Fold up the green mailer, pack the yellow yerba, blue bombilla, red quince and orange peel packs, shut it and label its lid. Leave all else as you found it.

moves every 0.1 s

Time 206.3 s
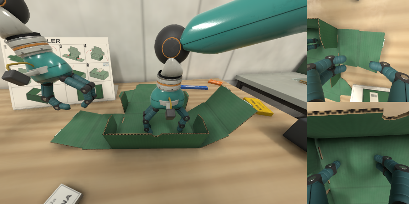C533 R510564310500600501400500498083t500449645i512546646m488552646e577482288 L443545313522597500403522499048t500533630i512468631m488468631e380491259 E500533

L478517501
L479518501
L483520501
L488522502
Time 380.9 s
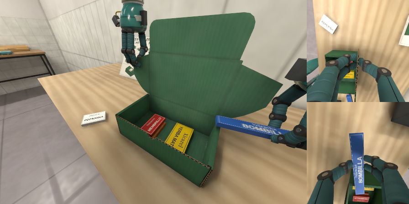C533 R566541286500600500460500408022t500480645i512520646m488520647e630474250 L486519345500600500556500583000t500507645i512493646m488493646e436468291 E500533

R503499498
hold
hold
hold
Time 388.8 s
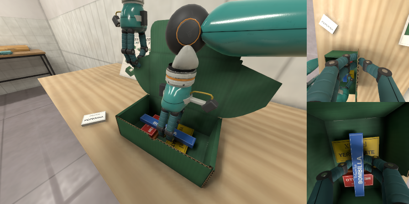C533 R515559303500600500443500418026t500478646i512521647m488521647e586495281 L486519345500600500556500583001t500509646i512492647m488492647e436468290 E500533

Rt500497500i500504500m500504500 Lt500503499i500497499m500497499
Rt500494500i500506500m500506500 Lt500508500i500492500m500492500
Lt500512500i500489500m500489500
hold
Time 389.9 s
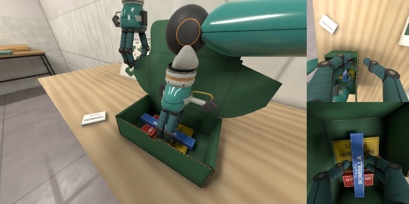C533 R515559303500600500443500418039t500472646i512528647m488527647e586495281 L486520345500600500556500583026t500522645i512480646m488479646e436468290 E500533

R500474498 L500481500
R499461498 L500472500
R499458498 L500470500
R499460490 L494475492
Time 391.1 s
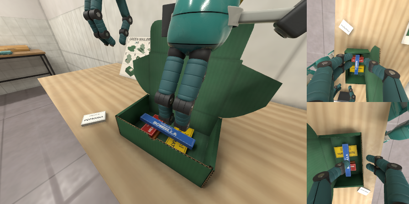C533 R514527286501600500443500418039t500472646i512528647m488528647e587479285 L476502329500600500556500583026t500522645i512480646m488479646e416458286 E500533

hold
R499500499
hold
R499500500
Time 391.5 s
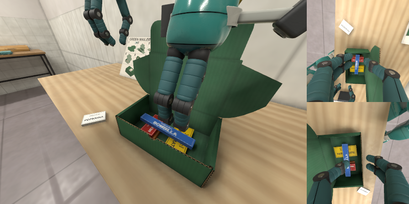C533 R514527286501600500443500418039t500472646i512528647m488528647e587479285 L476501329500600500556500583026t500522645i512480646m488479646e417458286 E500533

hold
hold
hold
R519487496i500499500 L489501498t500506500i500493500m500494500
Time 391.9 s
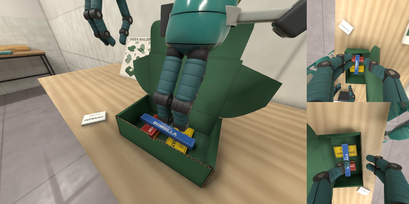C533 R514526285501600500443500418039t500472646i512528647m488528647e587479285 L475502329500600500556500583026t500523645i512479646m488479646e417458286 E500533

R538474491e538475486 L477501496
R545469489e546465480 L473501494
R545469489e544469475 L474501493
R545470489e543475471 L474502494
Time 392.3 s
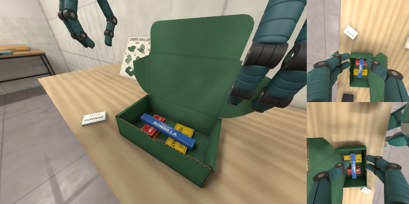C533 R534513281500600501443501418038t500472646i512527647m488528647e605467277 L464502327500600500556500583038t500528645i512473646m488473647e407459283 E500533

R541472491 L475501496
R526483494 L485502497
L495500499
hold
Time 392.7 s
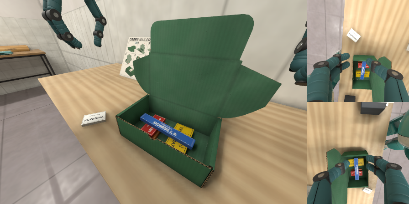C533 R543507278500600500443500418038t500472646i512527647m488528647e615461268 L458503326500600500556500583038t500528645i512473646m488473647e401459280 E500533

hold
hold
hold
hold
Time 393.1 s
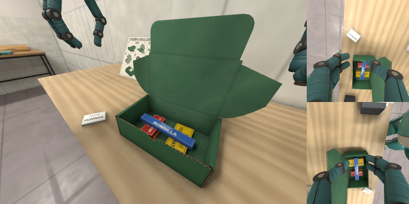C533 R543507279501600500443500418038t500472646i512527647m488528647e615461268 L458503326500600500556500583038t500528645i512473646m488473647e402459280 E500533

R501500501
hold
hold
hold
R502488511
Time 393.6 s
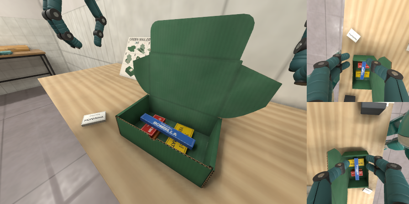C533 R543507279501600500443500418038t500472646i512527647m488528647e615461268 L458503326500600500556500583038t500528645i512473646m488473647e402459280 E500533

R504478521
R502483516
hold
R500500500
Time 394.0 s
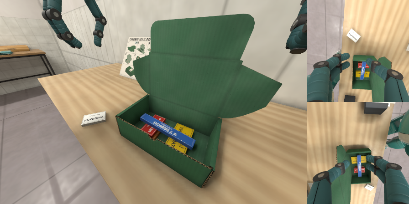C533 R544501285501600500443500418038t500472646i512527647m488528647e614459269 L458503326500600500556500583038t500528645i512473646m488473647e402459280 E500533

hold
hold
B499503496
B498507489
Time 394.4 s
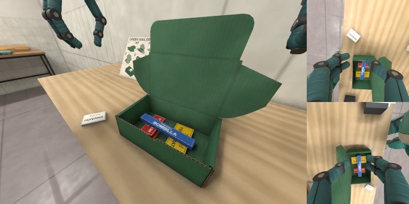C533 R544501284501600500443500418038t500472646i512527647m488528647e614459268 L458503326500600500556500583038t500528645i512473646m488473647e401459280 E500533

B496512481
B495518474
B494522467
B493526461
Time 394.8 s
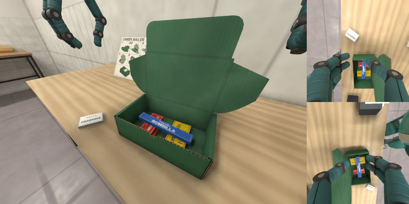C533 R544501284501600500443500418038t500472646i512527647m488528647e614459269 L458502326500600500556500583038t500528645i512473646m488473647e402459280 E500533

B492530456
B491533451
B491535448
B491536446
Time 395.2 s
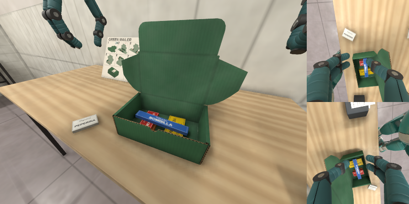C533 R544501284501600500443500418038t500472646i512527647m488528647e615459269 L458502326500600500556500583038t500528645i512473646m488473647e402459280 E500533

B491537445
B491537445
B491536446
B491534448
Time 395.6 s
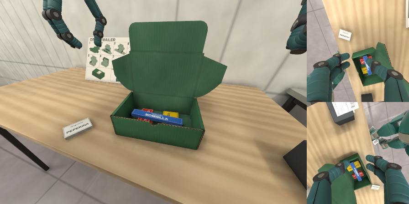C533 R544501284501600500443500418038t500472646i512527647m488528647e615459269 L458503326500600500556500583038t500528645i512473646m488473647e402459280 E500533

B491532451
B492529456
B493526461
B494522467
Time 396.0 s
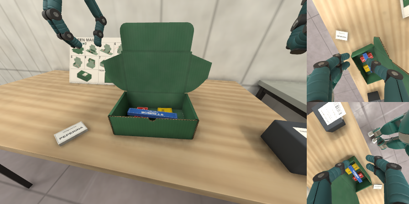C533 R544501284501600500443500418038t500472646i512527647m488528647e615459269 L458503326500600500556500583038t500528645i512473646m488473647e402459280 E500533

B495517474
B497512482
B498507489
hold
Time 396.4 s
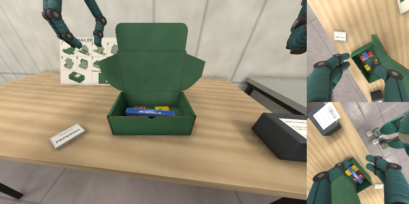C533 R544501284501600500443500418038t500472646i512527647m488528647e615459269 L458503326500600500556500583038t500528645i512473646m488473647e402459280 E500533

hold
R501500522500491500500 L499500507500493500500
R500500544500481500500e491497508 L497500515500487500500
R500501552500478500500e488495510 L495500519500484500500
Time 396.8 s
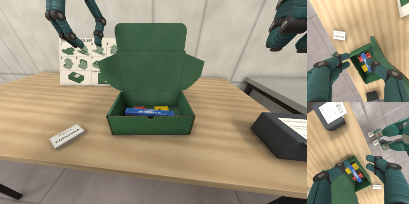C533 R544501294501600499455500411038t500472646i512527647m488528647e612459271 L458503329500600500547500588038t500528645i512473646m488473647e403459281 E500533

R500499553501478501500e485500512 L495499518500484500500
R500499552501478501500e482504515 L496499517500484500500
R500500552501478500500e479503516 L497499517501484500500
R500501552501480500500e476503516 L496500517500484500500
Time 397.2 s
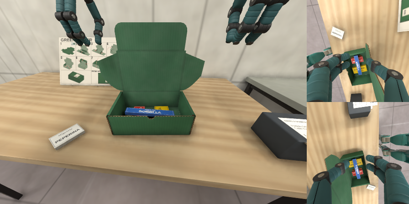C533 R544501316500600499486499401038t500472646i512527647m488528647e604459277 L456502337500600500524500597038t500528645i512473646m488473647e407458283 E500533

R499500553501484500500e473501516 L496499518500484500500
R498503553501491500500e469500516 L496500518501484501500
R496508550e466501516 L497504516501486501500
R495517539502499500500 L499511510501492500500
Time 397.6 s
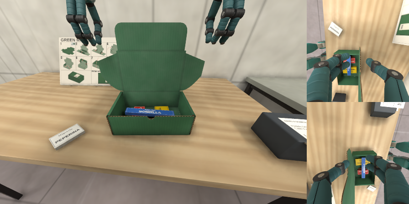C533 R544502339500600499501499400038t500472646i512527647m488528647e591460284 L454502344500600500501500600038t500528645i512473646m488473647e412458285 E500533

R495525526 L501522503500497500500
R497519513 L501517500
R499506505
L501499499
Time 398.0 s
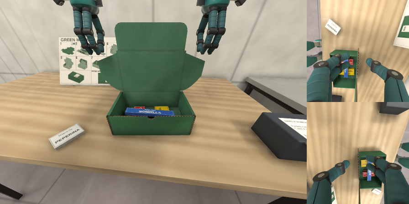C533 R542509346500600500502500400038t500472646i512527647m488528647e585463286 L455508345500600500498500600038t500528645i512473646m488473647e412461285 E500533

hold
hold
hold
hold
L499500500
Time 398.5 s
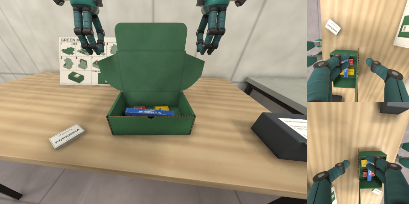C533 R542509346500600500502500400038t500472646i512527647m488528647e585463286 L455509345500600500499500600038t500528645i512473646m488473647e412461285 E500533

hold
hold
hold
R499510501 L501511501
R497521501 L502521502
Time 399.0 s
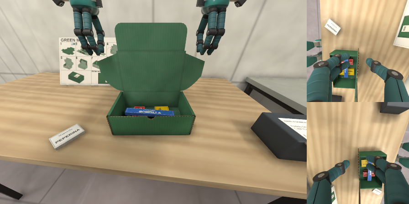C533 R542511346500600500501500400038t500472646i512527647m488528647e585464286 L455510345500600500499500600038t500528645i512473646m488473647e412462285 E500533

R497527502 L502527502
R497523502 L502523502500500499500
R498514501 L501514500
hold
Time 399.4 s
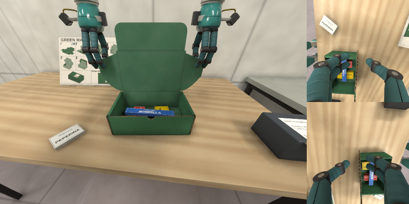C533 R541520347500600500502500400038t500472646i512527647m488528647e585468287 L455520346500600500499500600038t500528645i512473646m488473647e412467285 E500533

hold
L500500500
Rt500505500i500495500m500496500 Lt500496500i500503500m500504500
Ri500494500m500495500 Lt500495500i500504500m500505500
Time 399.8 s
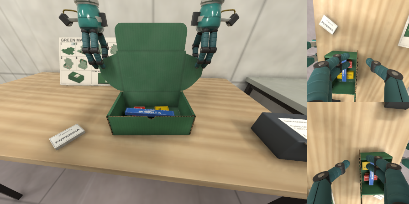C533 R541520347500600500502500400038t500472646i512527647m488527647e584469287 L455520346500600500499500600038t500528645i512473646m488473647e412467285 E500533

Rt500506500i500494500m500495500 Lt500495500i500504500m500505500
Rt500505500i500494500m500495500 Lt500495500i500504500m500505500
Rt500505500i500494500m500495500 Lt500495500i500504500m500505500
Rt500505500i500494500m500495500 Lt500495500i500504500m500505500
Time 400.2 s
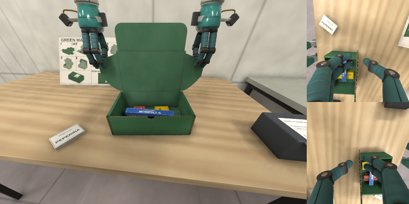C533 R541520347500600500502500400023t500479646i512519647m488521647e584469287 L455520346500600500499500600025t500521645i512478646m488480647e412467285 E500533

Rt500505500i500494500m500495500 Lt500495500i500504500m500505500
Rt500505500i500494500m500495500 Lt500495500i500504500m500505500
Rt500505500i500494500m500495500 Lt500495500i500504500m500505500
Rt500505500i500494500m500495500 Lt500495500i500504500m500505500
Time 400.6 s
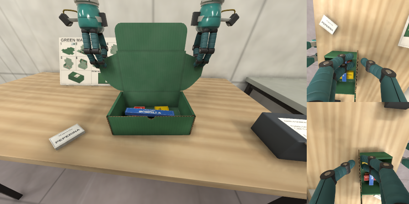C533 R541520347500600500502500400011t500486646i512512647m488515647e584469287 L455520346500600500499500600013t500515645i512483646m488486647e412467285 E500533

Rt500505500i500499499m500495500 Lt500495500i500504500m500505500
Rt500505500m500495500 Lt500495500i500504500m500505500
Rt500505500m500495500 Lt500495500i500504500m500505500
Rt500503500i500499500m500499500 Lt500495500i500504500m500505500
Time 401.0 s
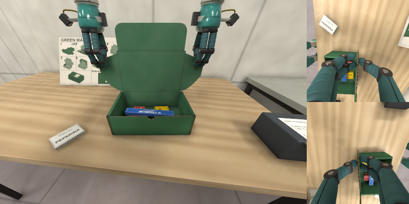C533 R541520347500600500502500400003t500491646i512511646m488511647e584468287 L455520346500600500499500600004t500510645i512487646m488491647e412467285 E500533

Rt500503498i500497499m500497498 Lt500501500i500504500m500501500
Rt500506496i500494498m500494497 Li500504500m500500499
Rt500509495i500492497m500491496 Li500504500
R500500500 Li500504500
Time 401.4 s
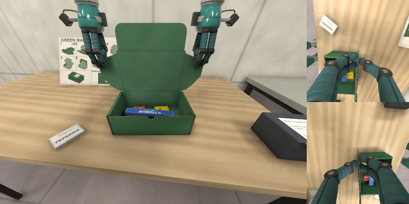C533 R541520347500600500502500400000t500493645i512509646m488509646e584469287 L455520346500600500499500600002t500510646i512491646m488491647e412467285 E500533

Lt500499500i500502500
Lt500495498i500502499m500504499
Lt500491496i500504498m500507498
Lt500489495i500507497m500508497
Li500507497
Lm500508497
Li500507497
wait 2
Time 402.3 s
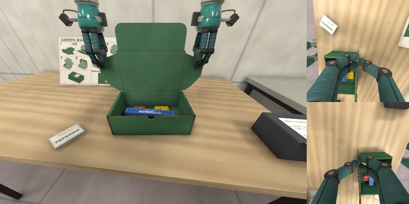C533 R541520347500600500502500400000t500493645i512509646m488509646e585469287 L455520346500600500499500600000t500509645i512493646m488493646e412467285 E500533

R499500495500511500500 L501500495501489500500
R498499489500523500500 L502500490501478501500
R497499486501527500500 L503500487501474501500e491498496
R497499487501527500500 L504500487501473500500e491497496
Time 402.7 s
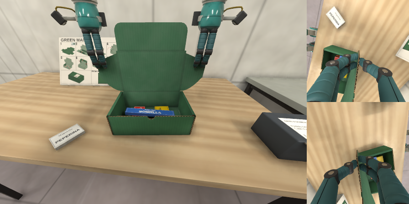C533 R541520342501600502470502405000t500493645i512507646m488509646e588469285 L456520342499600501468498595000t500509645i512494646m488492647e409467284 E500533

R494500488501526501500 L506499488501473499500
R492500488500526501500e506499498 L508500489501473499500
R491500488500527501500 L510500489501473499500
R490499489501527501500 L510499489501474499500
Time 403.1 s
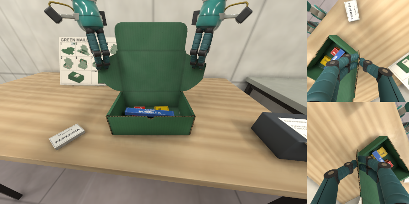C533 R538520337501600503435503424000t500492645i512507645m488508646e591469284 L459519337500600503433498574000t500509645i512494646m488493647e406467283 E500533

R489499491501526502500 L511500491501474499500
R488500492501526502500 L512500493501473499500
R487500492501526502500 L513500493501473499500
R487500492500526502500 L513500494501474499500
